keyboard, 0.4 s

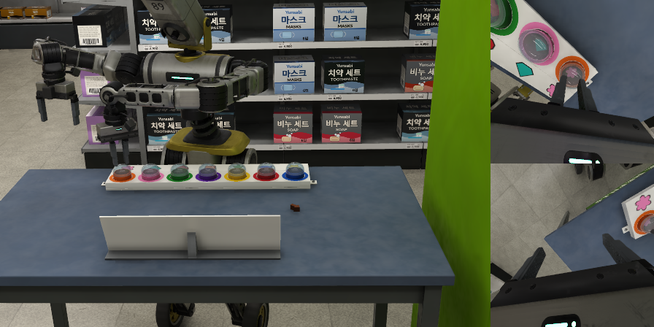R -595 607 1875, 0 100 0, 94 0 -35, 110. L -390 699 1745, 1 100 0, -90 1 -45, 22. Base. Camera 779, -1 38 92, 100 2 0

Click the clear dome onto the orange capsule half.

L> d6 r65 w4 z66
